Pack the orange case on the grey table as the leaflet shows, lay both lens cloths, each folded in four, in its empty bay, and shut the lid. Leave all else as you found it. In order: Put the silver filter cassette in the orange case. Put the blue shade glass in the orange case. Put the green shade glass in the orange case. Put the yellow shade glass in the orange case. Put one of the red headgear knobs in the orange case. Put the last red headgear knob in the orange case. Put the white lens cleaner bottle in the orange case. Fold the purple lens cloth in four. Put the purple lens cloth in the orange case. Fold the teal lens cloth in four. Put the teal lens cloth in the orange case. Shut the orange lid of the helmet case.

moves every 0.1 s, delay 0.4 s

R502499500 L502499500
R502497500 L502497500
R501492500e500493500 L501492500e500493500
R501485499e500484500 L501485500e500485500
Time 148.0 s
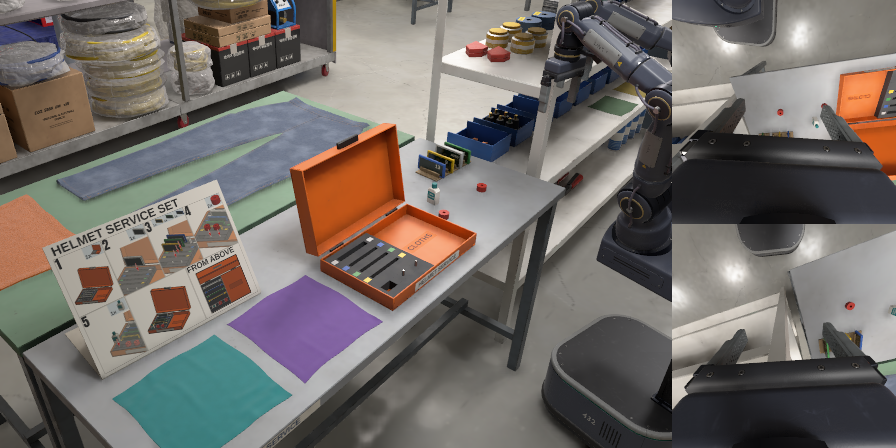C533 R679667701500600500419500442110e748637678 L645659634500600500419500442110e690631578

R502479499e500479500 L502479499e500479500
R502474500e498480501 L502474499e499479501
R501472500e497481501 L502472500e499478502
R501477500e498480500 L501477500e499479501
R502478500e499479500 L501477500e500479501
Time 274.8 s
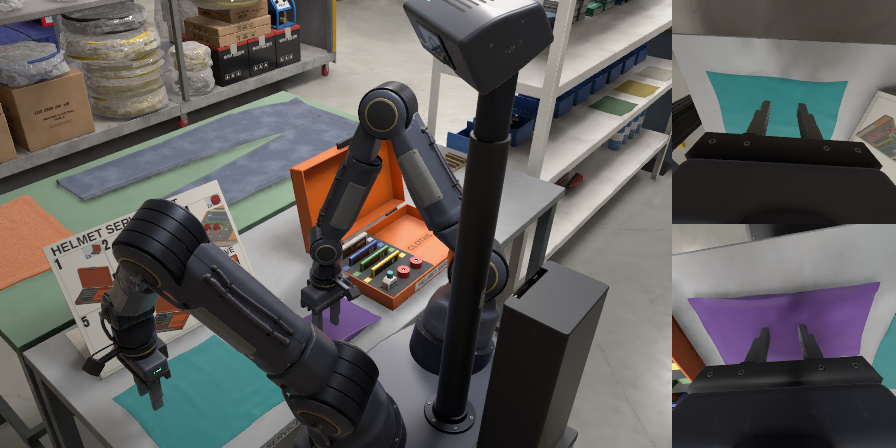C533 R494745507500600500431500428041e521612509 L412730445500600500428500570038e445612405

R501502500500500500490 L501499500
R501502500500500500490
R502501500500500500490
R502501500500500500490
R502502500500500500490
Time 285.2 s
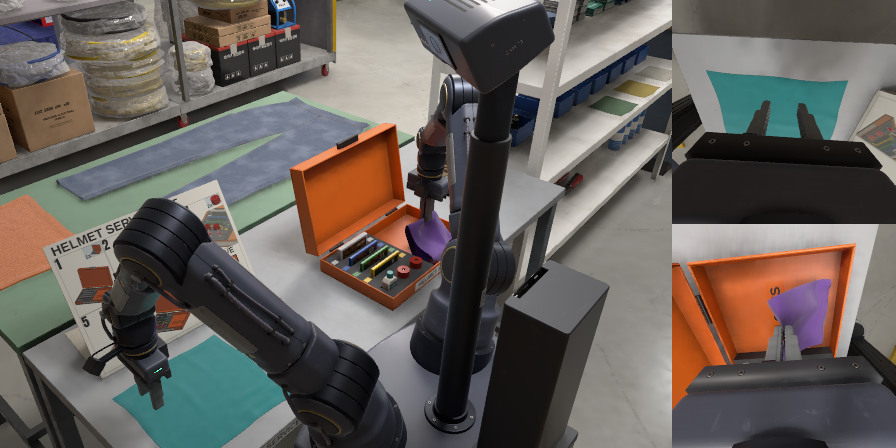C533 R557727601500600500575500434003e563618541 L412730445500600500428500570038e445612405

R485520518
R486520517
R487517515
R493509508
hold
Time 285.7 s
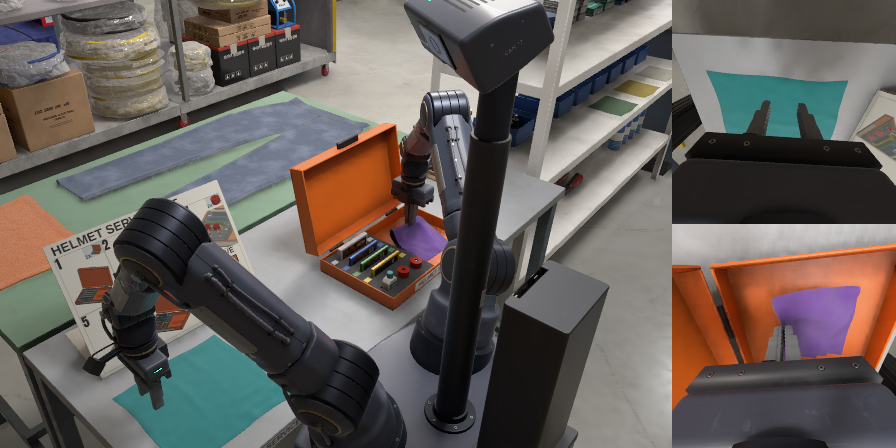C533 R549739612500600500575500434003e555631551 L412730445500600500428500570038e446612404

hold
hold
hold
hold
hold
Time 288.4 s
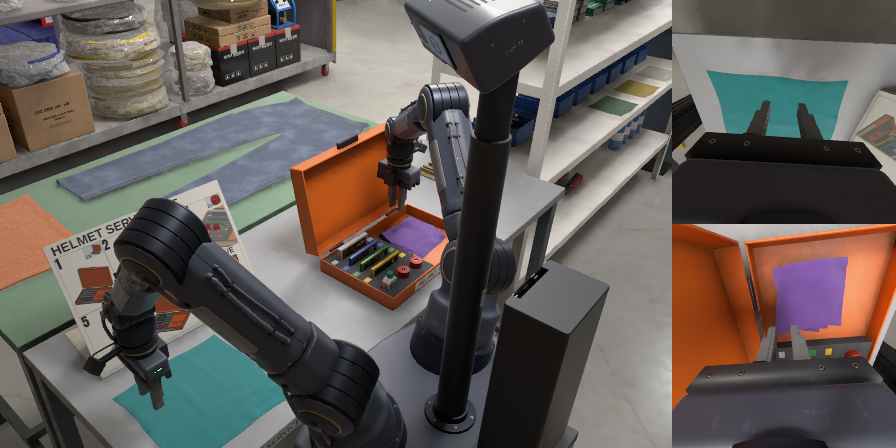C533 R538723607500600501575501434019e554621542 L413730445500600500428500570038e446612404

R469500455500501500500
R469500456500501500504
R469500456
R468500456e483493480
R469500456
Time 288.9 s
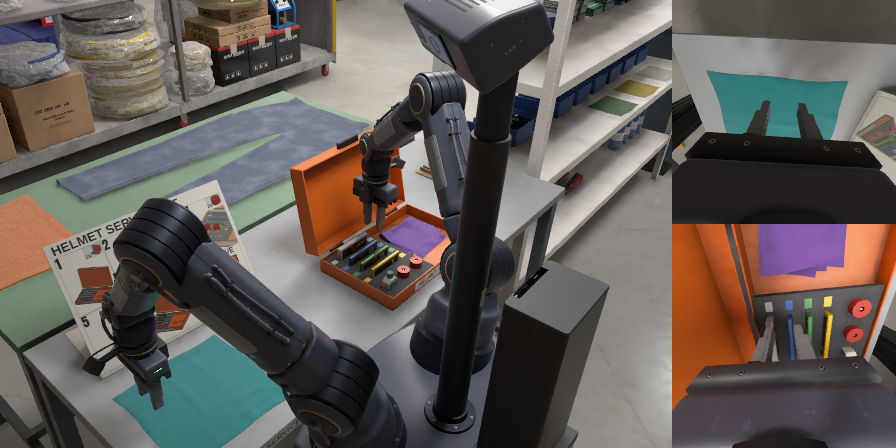C533 R520723581500600500575500433028e547610528 L412730445500600500428500570038e445612405

R469500456500501500503
R469499456
R469499456
R469500455
R469501456499500500500e480500478
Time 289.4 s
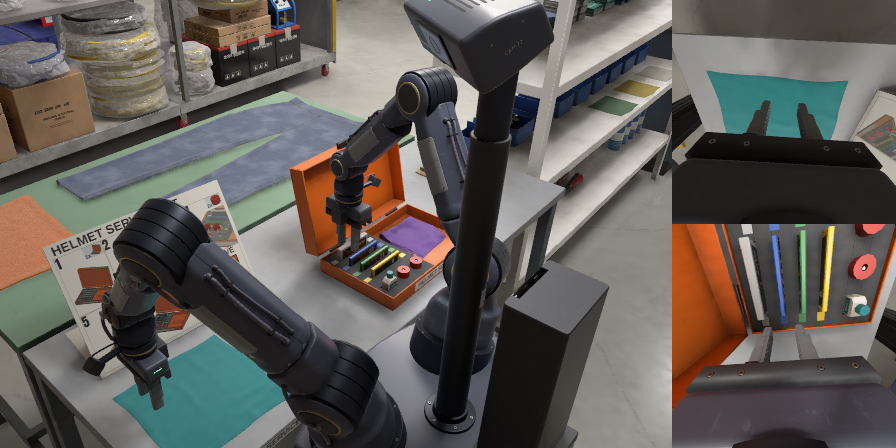C533 R503723557500600501574500433035e539606518 L412730445500600500428500570038e445612405

R469500456e479501477
R469500457499500500503e480502478
R469500456
R470500456500500501500
R469499456500501501500
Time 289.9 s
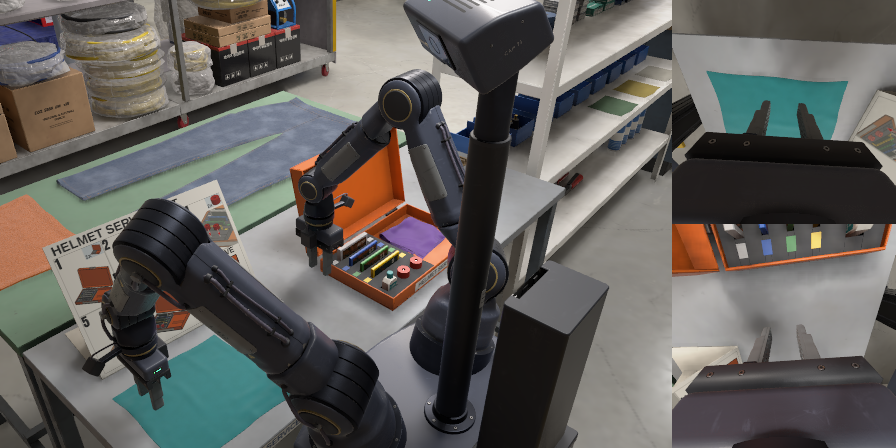C533 R488723536501600501573500432035e532605508 L412730445500600500428500570038e446612404

R470500457
R469500456
R469500458e481510473
R469499457
R470501458
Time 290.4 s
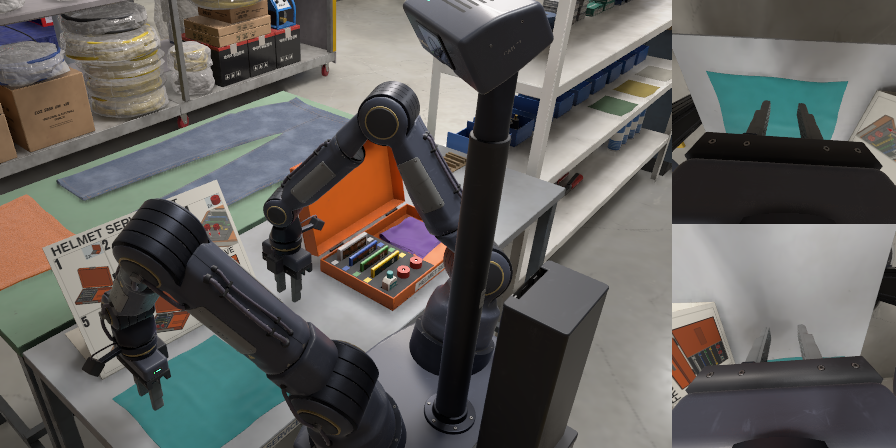C533 R471723512500600500573500432038e522607496 L412730445500600500428500570038e445612405

R472503459
R478509468
R487516481
R496517493
R500508498500501501500
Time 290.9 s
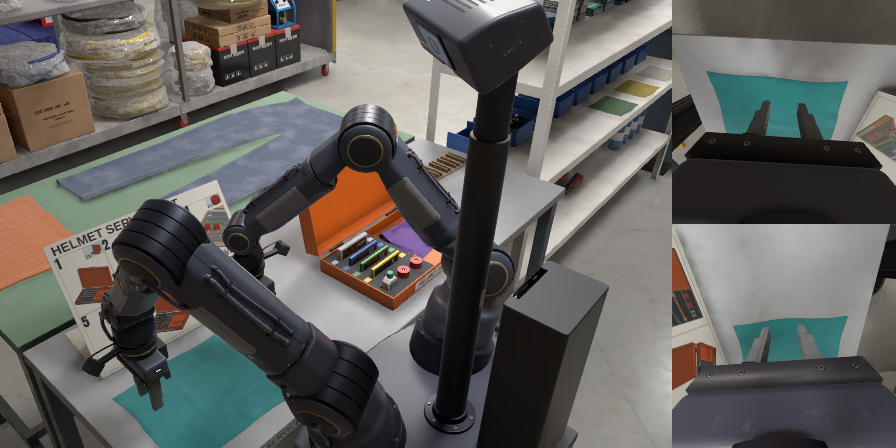C533 R454724488500600500573500431038e512613481 L412730444500600500428500570038e445612405

hold
hold
hold
hold
hold
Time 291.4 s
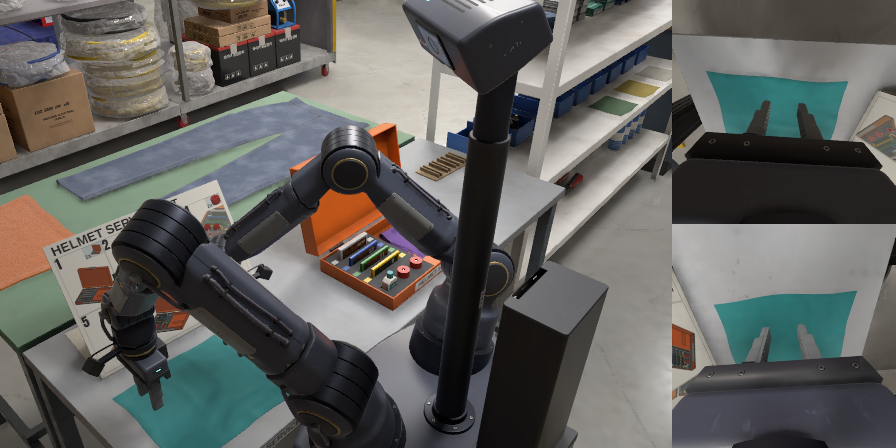C533 R447730479500600500572500431038e506619476 L412730445500600500428500570038e445612405

hold
R502499501
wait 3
R501510500 L504510501
R501521501 L507521503
R501531501499500500500 L509531504
R501533501 L509533503500499501500
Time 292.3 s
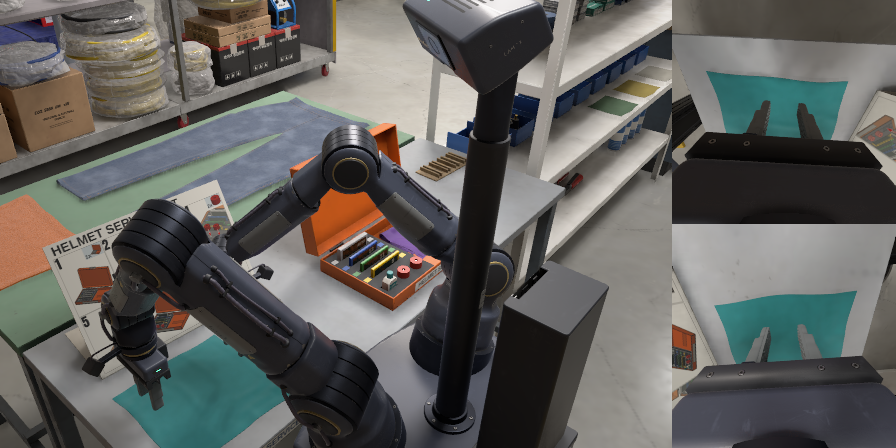C533 R447730479500600500572500431038e506619476 L412730445500600500428500570038e445612405

R501528500 L506528502
R502519499e491513496 L503519500
R502509499 L502509500
hold
R501501501500499500497 L501501500
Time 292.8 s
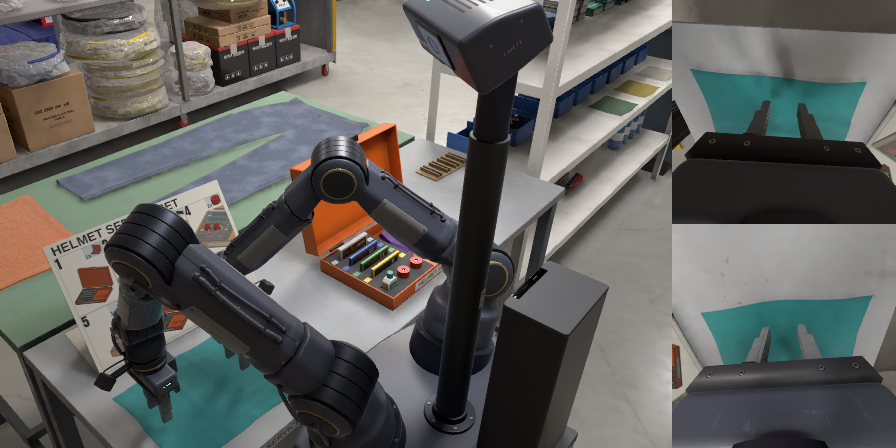C533 R447742479500600500572499431038e500625477 L415742446500600500428500569038e440618410

R501501501500499500490 L501501500500500500490
R501501500500500500490 L501501500500500500490
R501501500500500500490 L501501500500500500490
R501501501500500500490 L501501500500500500490
R502501501500500500490 L501501500500500500490
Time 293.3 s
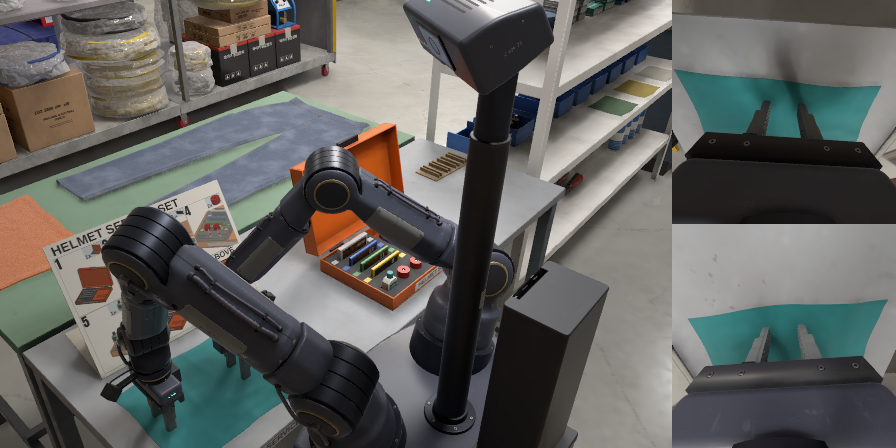C533 R447747479500600500573500431038e498628476 L416747446500600500428500569038e438620413

R502501500500500500490 L501501500500500500490
R502501500500500500491 L502501500500500500490
R502501500500500500493 L502501500500500500490
R502501501500500500495 L501501500500500500491
L501501500500500500491
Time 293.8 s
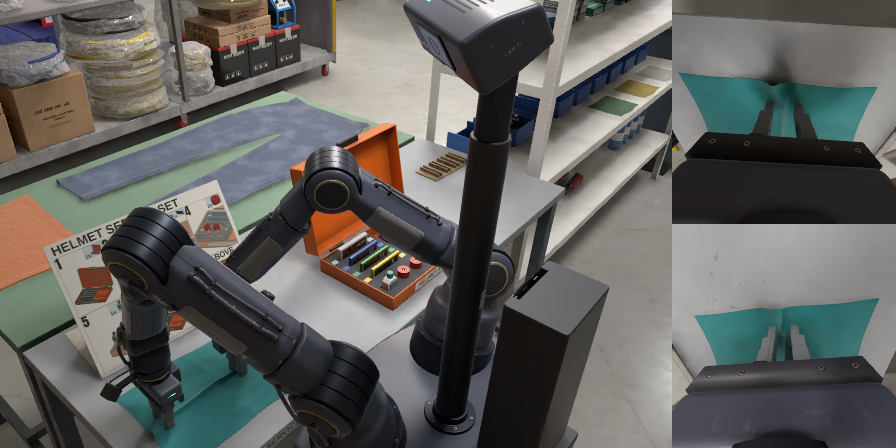C533 R447747479500600500573500431014e498628476 L415747446500600500428500569027e438621413

L502501499500500500491
L502501499500500500495
L501501499500500500495
L501501500
hold
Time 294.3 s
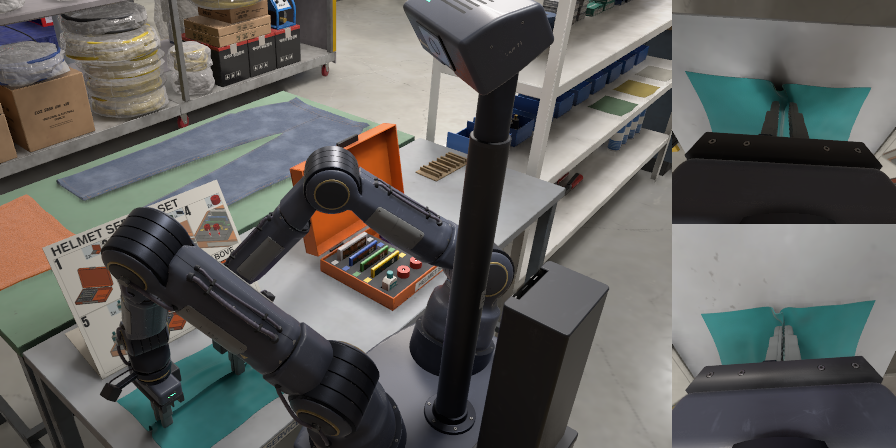C533 R447747479500600500573500432002e498628476 L415747446500600500428500569010e438621413

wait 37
R501490502 L500490501
R499478504 L498478503
R495466506 L495466506
R492462509 L492461509
R489460513 L488459512
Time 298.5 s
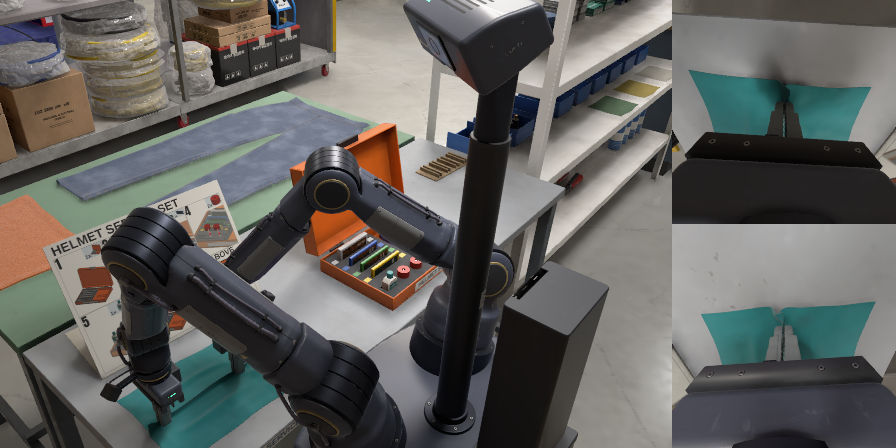C533 R447747479500600500573500432002e499628476 L416747446500600500428500569002e438620412

R487462515 L487462514
R488467514 L488467514
R491473510 L491473510
R500488501 L500488501
R509503492 L509504492
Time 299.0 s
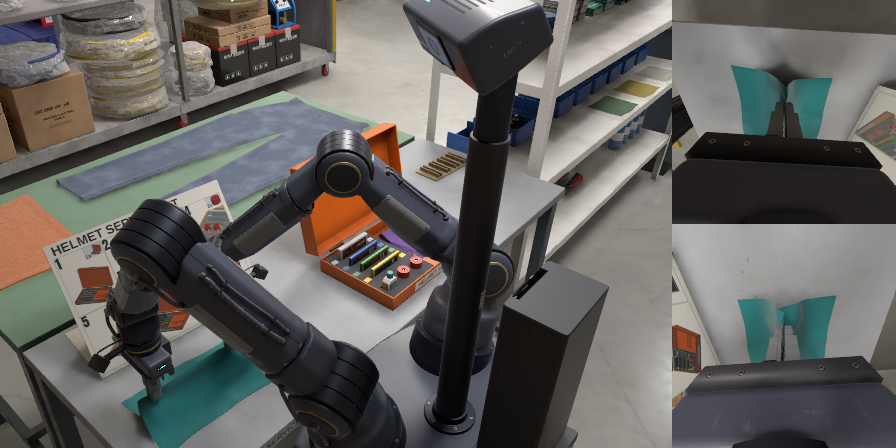C533 R442728484500600500573500431002e504620480 L411728451500600500428500569002e445613407

R518509483e504495488 L518510483
R524508478 L523508478
R527508475 L527507475
R527509476 L527508476
R525513477 L525513477
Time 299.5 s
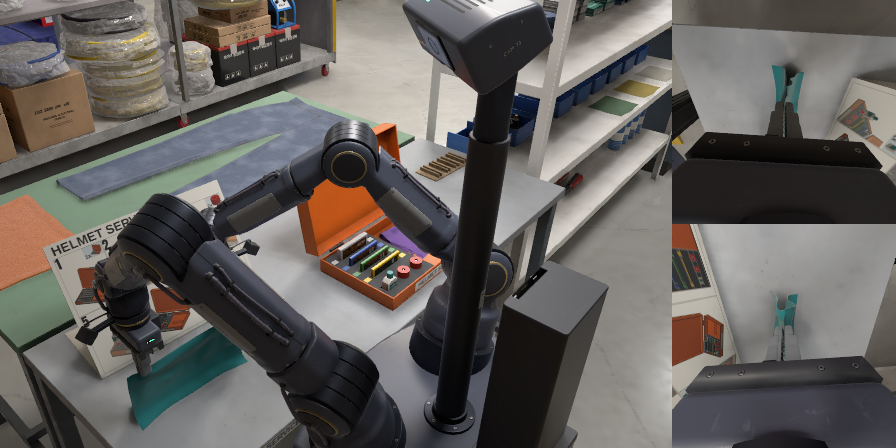C533 R441721486500600500573500431002e506618481 L409721452500600500428500569002e447611406

R523519479 L523519479
R521523481 L521523480
R520525482 L520525482
R520525482 L519525483
R520525482 L519525483
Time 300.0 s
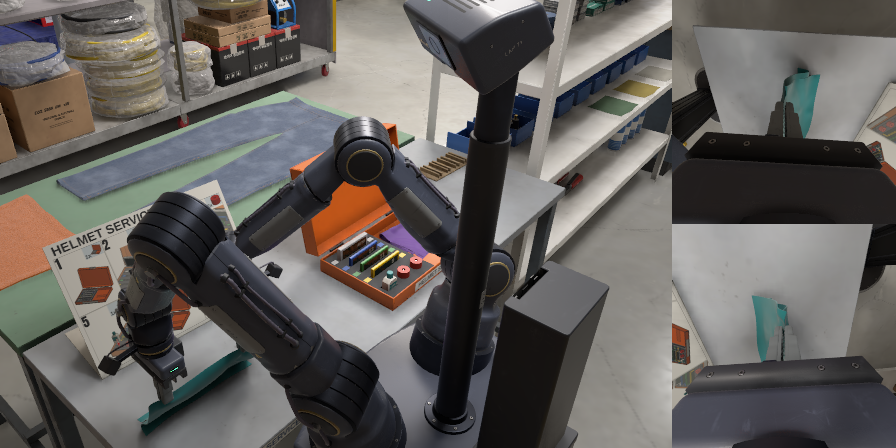C533 R454726473500600500573500431002e511614474 L422727440500600500428500569002e452607400

R518523484 L518523484
R515519487 L515519486
R509511493 L509510492
hold
hold
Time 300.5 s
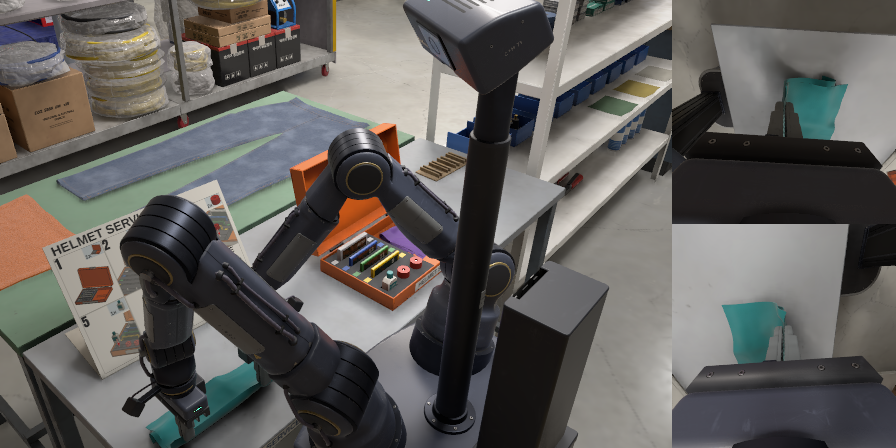C533 R464740464500600500573500431002e509617467 L432740430500600500428500569002e449610402

hold
R501499500500500500518 L501500500500500500518
hold
hold
hold
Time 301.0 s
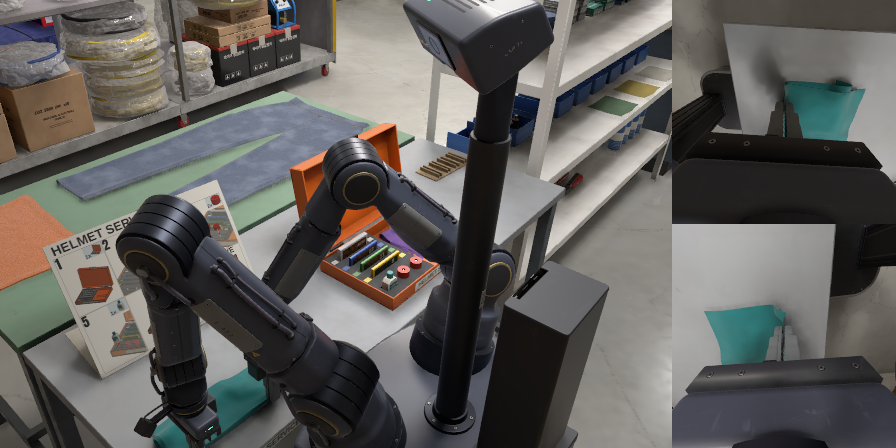C533 R468745460500600500573500431002e508619464 L436745427500600500428500569002e446612406

L501499500
R501500500
R503496497 L503495498
R507488493e511492493 L507487494
R508478491500503500500e517486492 L508478492500498500500
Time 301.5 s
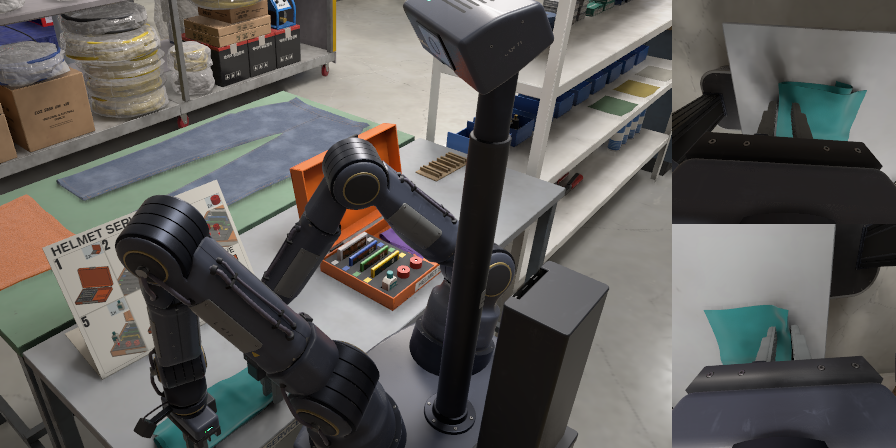C533 R468745460500600500573500431020e508619464 L436745427500600500428500569020e446612406

R503471494500507500500e519484495 L505470494500494500500
R497474498500511500503e515489496 L500470496500490500500
R492482499500516500500e508495494 L497477495501485500500
R491490498500518500504e502501491 L495485494501482500500
R490493497500519500500 L495487494501481500500
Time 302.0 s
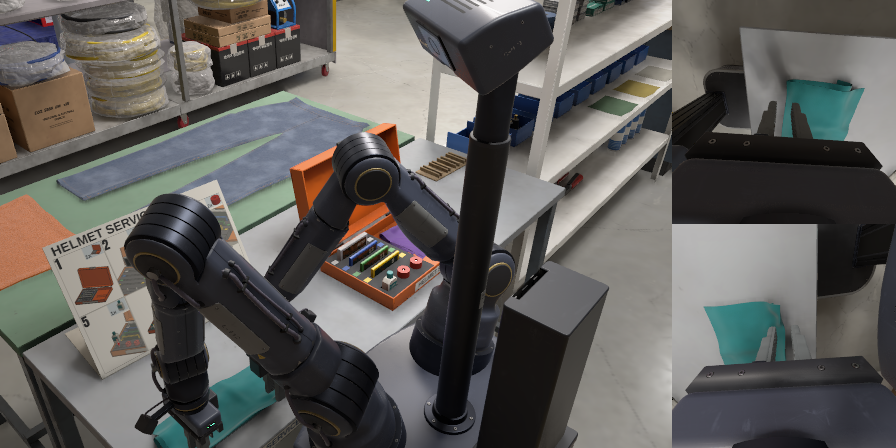C533 R470739457500600500571500429020e512616462 L438739424500600500426500567020e451608401

R491495498500520500500 L495489494501481501500
R491495498500520500500 L495489494501481501500
R491495498500519500504 L496489495501482500500
R491495498500519500500 L496489494501481500500
R491495498500519500500 L496489494501481500500
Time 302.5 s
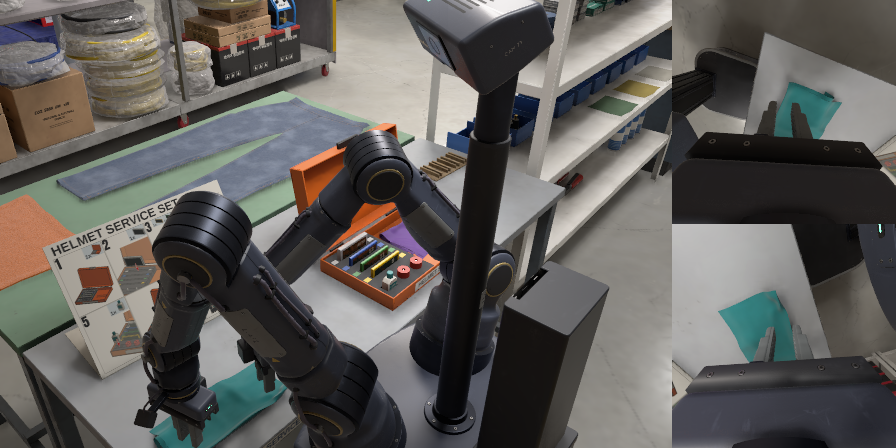C533 R465731456500600500546500411024e516613459 L435729421499600502410499543020e462602392

R491495497500520500500 L495489494501481501500
R492496498500519500504 L495490494501482501500
R491495498500519501500 L496490495501482500500
R490495498500519501500 L495489494501481500500
R491495498500519500500e498508489 L495489494501481500500
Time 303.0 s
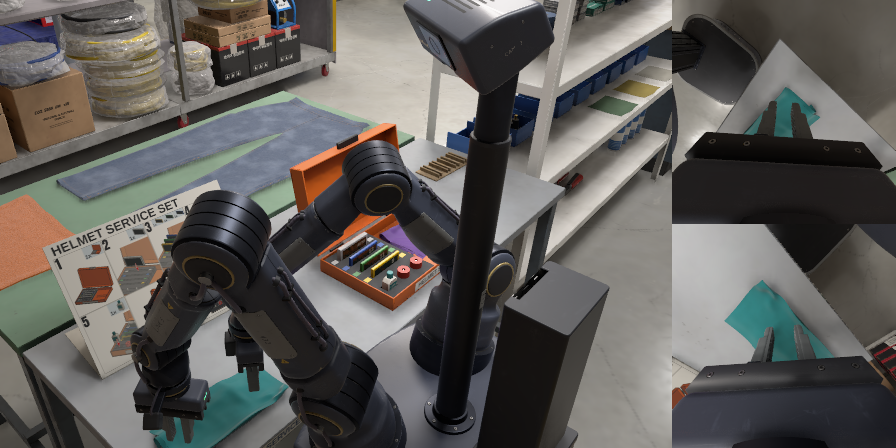C533 R459729455501600500507500400028e515616453 L432723418497600503400497505020e470600389

R491495498500519500503e498508489 L495489494501482501500
R491495498500519500500e497507491 L496489494501482501500
R491496498500519500500e497507492 L496489494501482500500
R491496498500519501500e497508492 L496489494501481500500
R491497498500519500504 L496490494501481500500
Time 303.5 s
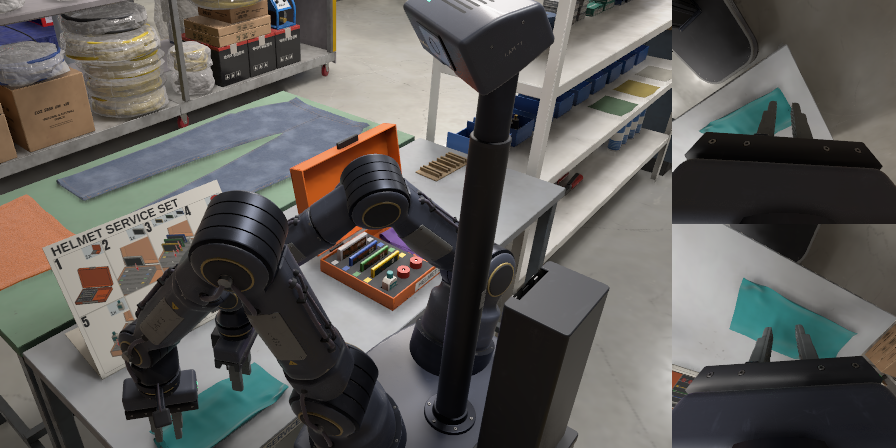C533 R454727454500600500475500403035e515619449 L429718415496600504404497474020e474599387

R490498497500519500500 L495489494501482501500
R489503496500517500500 L495489494501482500500
R489510496500511501500 L496489494502482500500
R491511497500506501500 L496489494501481501500
L495489494501481501500
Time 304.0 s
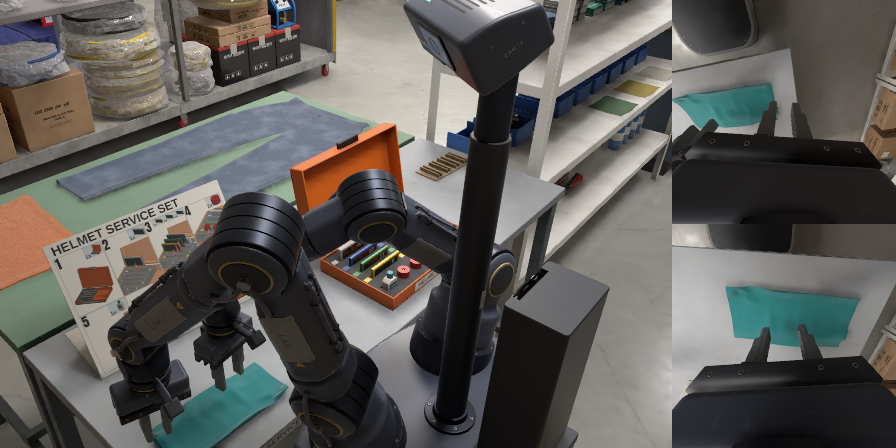C533 R448725452501600500442500419039e513623445 L426712412494600505418498442020e479598385

L496490495501482500500
L497491495501484500500
L497493496501488500500
hold
hold
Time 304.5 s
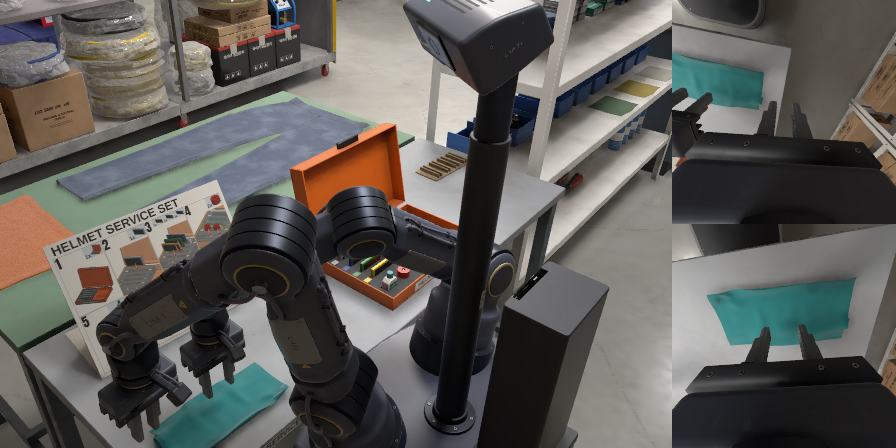C533 R443729451500600500430500428039e509628442 L423707408492600504443499418020e483598383

L502499500
hold
R502506500
R503517500
R503527500500499500500
R503534500
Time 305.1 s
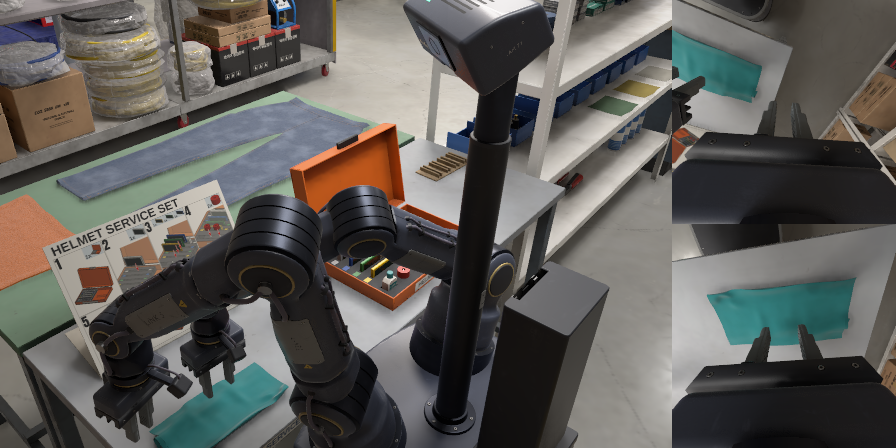C533 R444729451500600500431500428039e510628442 L422705407491600504455500411020e484597382

R503534500
R502526500e491516497
R502515500e495510497
R502505500e498504498 L501499500
hold
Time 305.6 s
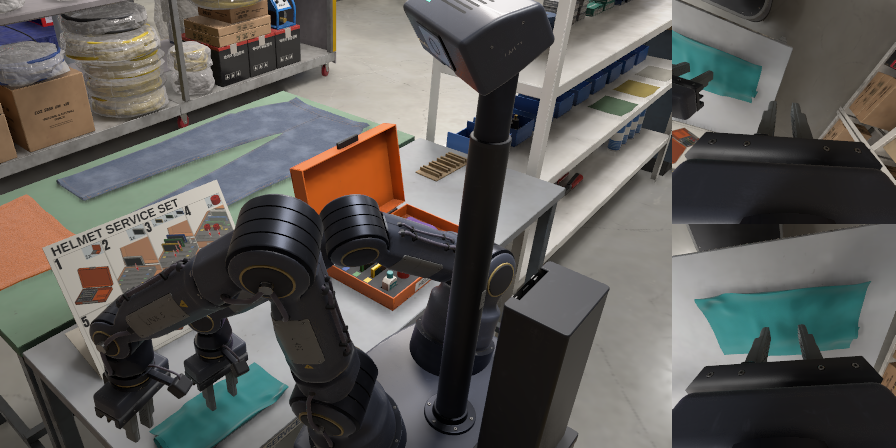C533 R444739451500600500431500427039e506633442 L422705407491600504455500411020e484597382

hold
R501501500500500500490
R501501500500500500490
R501501500500500500490
hold
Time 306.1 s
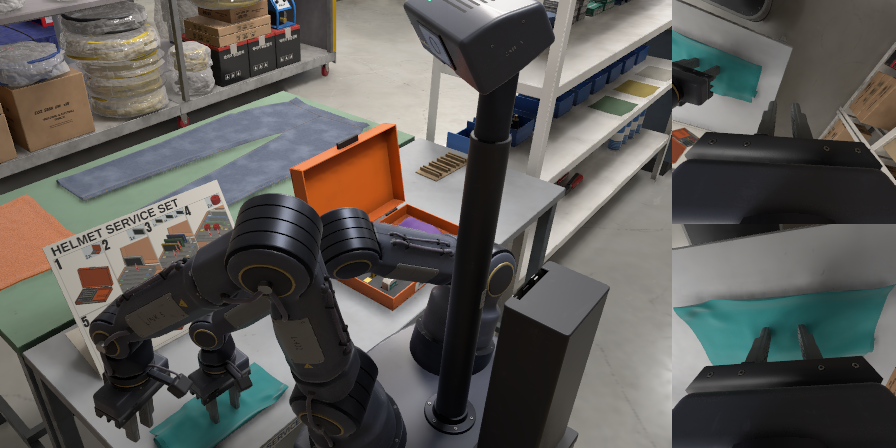C533 R445747451500600500431500427039e504637441 L422705407491600504455500411020e484597382

R502501500500500500490
R502501500500500500490
R502501500500500500490
R502501500500500500490
hold
R501501500500500500490
R501501500500500500490
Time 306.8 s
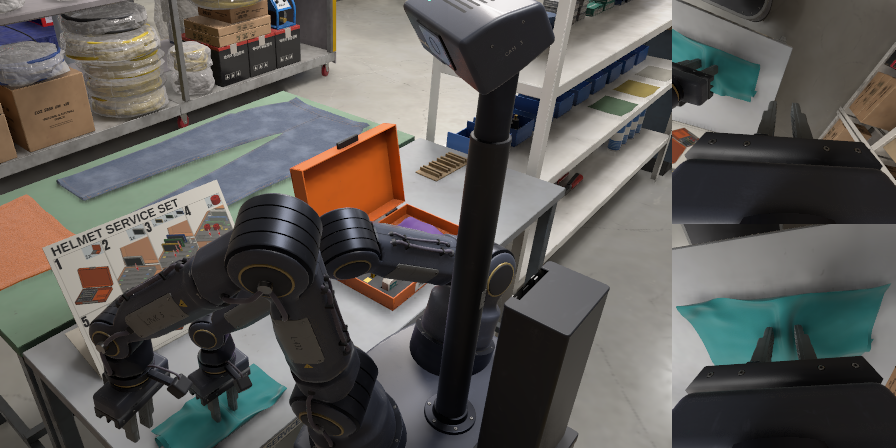C533 R444747451500600500431500427029e503637441 L422705407491600504455500411020e484597382

R502501500500500500495
R502501500500500500495
R502501500500500500495
hold
hold
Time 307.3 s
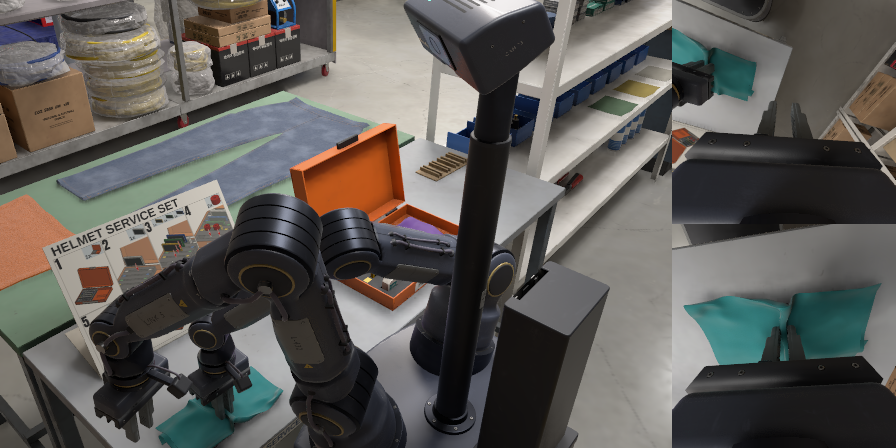C533 R444747451500600500431500427010e503637441 L422705407491600504455500411020e484597382

hold
hold
R502498501
R502492501
R501490501
R501493500
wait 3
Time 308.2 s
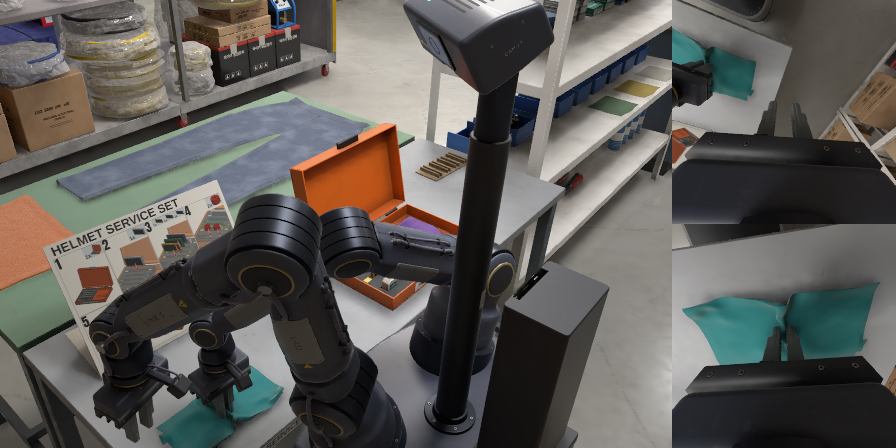C533 R445746451500600500431500427008e504636441 L422705407491600504455500411020e484597382

R501505500
R501509499500500500536
R501507499
hold
hold
hold
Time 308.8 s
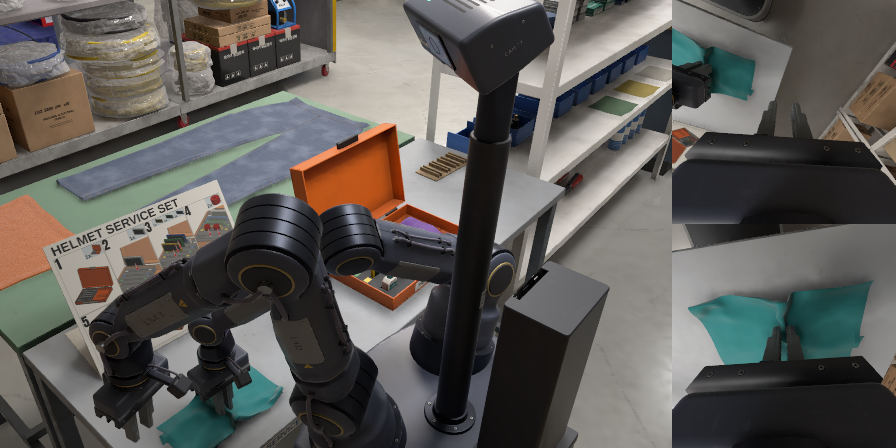C533 R445746451500600500431500427008e504637441 L422705407491600504455500411020e484597382

hold
hold
hold
hold
hold
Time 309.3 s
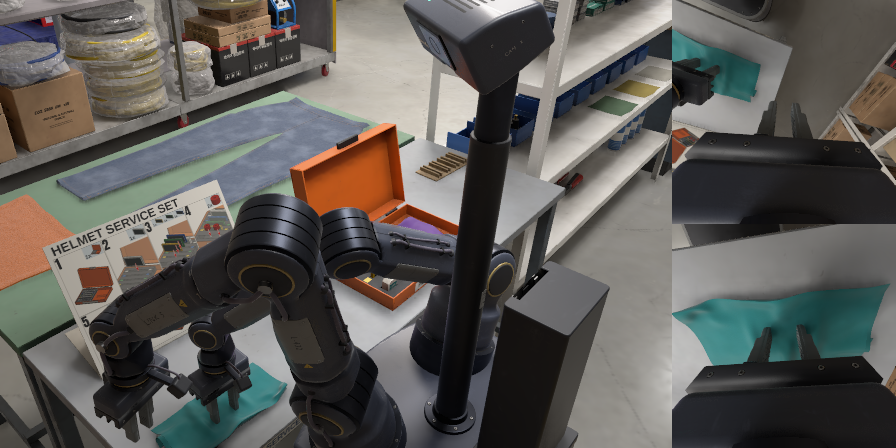C533 R445747451500600500431500427043e503637441 L422705407491600504455500411020e484597382

R501499500
R501494500
R501490500
R502492501
R502497501
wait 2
R501505502
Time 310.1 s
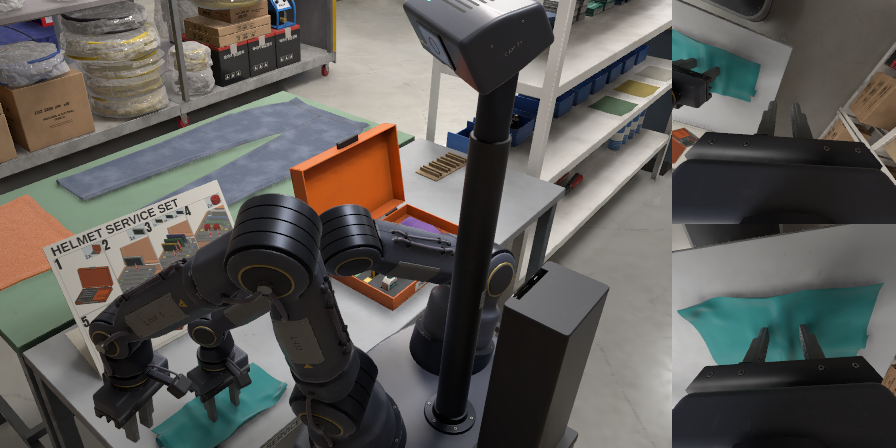C533 R444744451500600500431500427044e504636441 L422705407491600504455500411020e484597382

R501510504499501500460
R501508503499501500460
R501502502500500500460
R502501501
R501501500500500500490
R501501500500500500490
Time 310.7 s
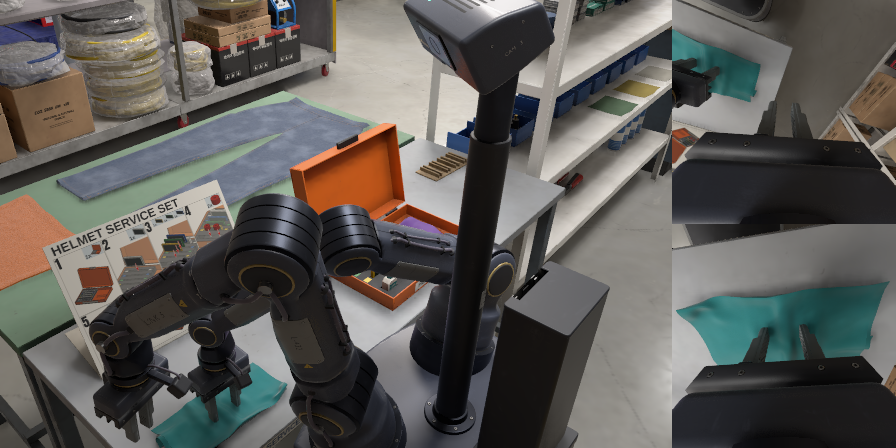C533 R445747452500600499431500428044e503637443 L422705407491600504455500411020e484597382

R501501500500500500490
R502501500500500501490
R502501500500500501490
R502501500500500500490
R502501500500501499490
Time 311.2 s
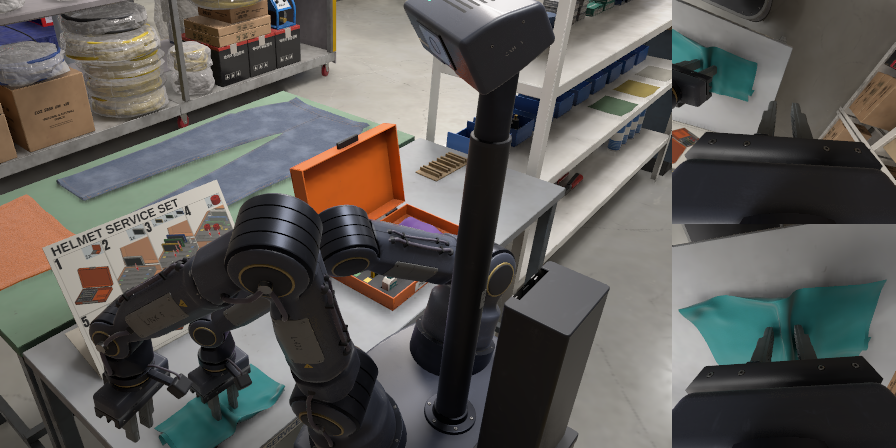C533 R445747452501600500431500428030e503637443 L422705407491600504455500411020e484597382

R502501500500501500491
R501501500500500500495
R501501500500500500495
R501501500500500500495
hold
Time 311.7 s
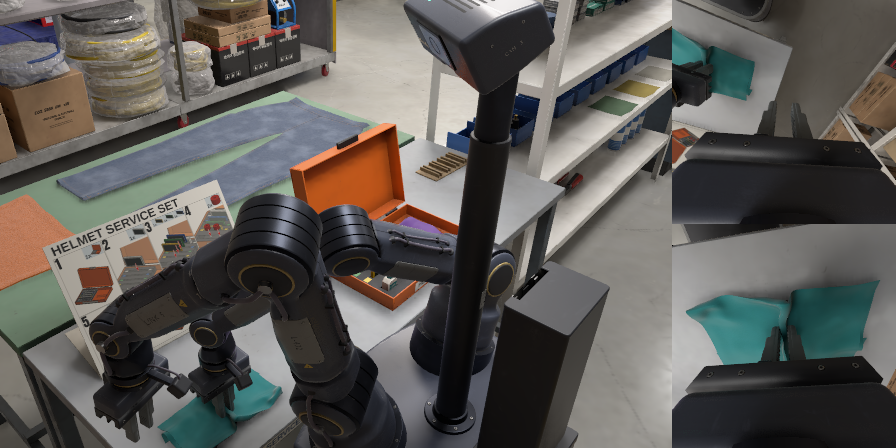C533 R445747452500600500431500428010e503637442 L422705407491600504455500411020e484597382

hold
hold
hold
R502501501
hold
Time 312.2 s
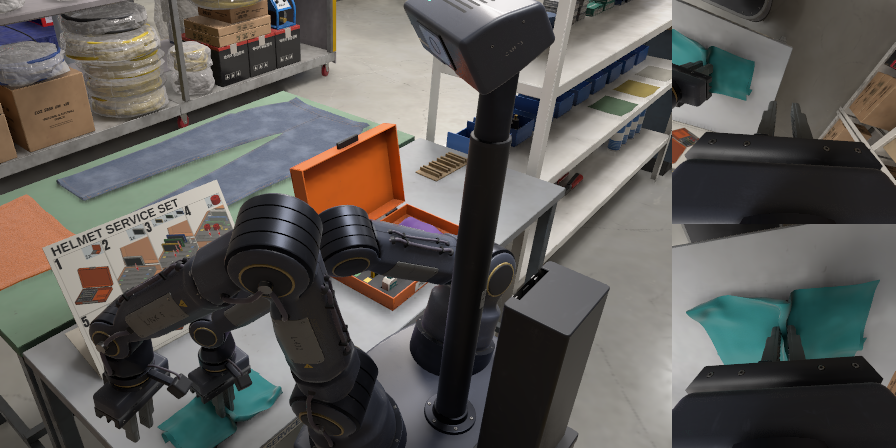C533 R445747452500600500431500428010e503637442 L422705407491600504455500411020e484597382

hold
R502500500
R502495500
R501491501
R501492501
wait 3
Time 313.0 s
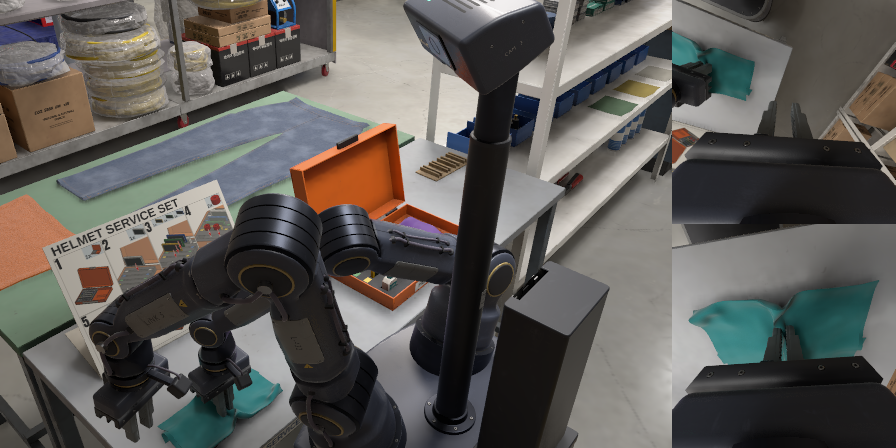C533 R445746452500600500431500428006e503636442 L422705407491600504455500411020e484597382

R501504500
R501509500500500500540
R501507500500500500540
R501502500500500500540
R502500500500500500540
